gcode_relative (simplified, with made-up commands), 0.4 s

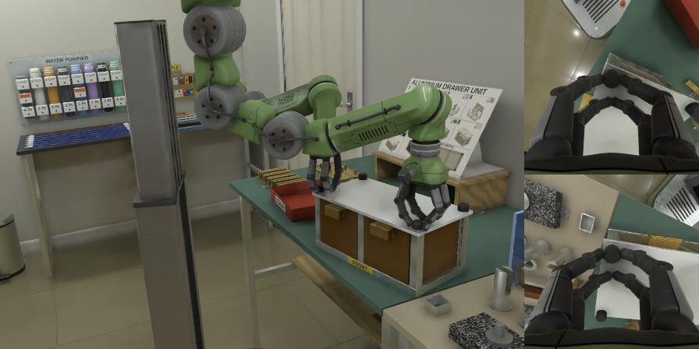R 506 -369 178, 0 0 -100, -66 75 0, 20, tips 19 -17 147, 18 19 147, -18 9 144, -18 -7 143. L 338 -113 178, 0 0 -100, 61 79 0, 19, tips 19 17 146, 18 -18 146, -18 -5 142, -18 6 142. Base. Camera 131 -1343 621, 3 95 -30, 100 -5 -6

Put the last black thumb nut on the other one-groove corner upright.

T1 G91 G1 X2.3 Y-14.8 Z0.0 A-0.1 B0.0 C-50.7 S5.3
T1 M100 (thumb) 0.1 -2.7 1.4
T1 M100 (index) 0.0 3.1 0.8
T1 M100 (middle) 0.0 2.3 0.1
T1 M100 (ring) 0.0 -3.0 1.2
T2 G91 G1 X-13.4 Y-6.6 Z0.2 A0.3 B-0.2 C-47.5 S4.3
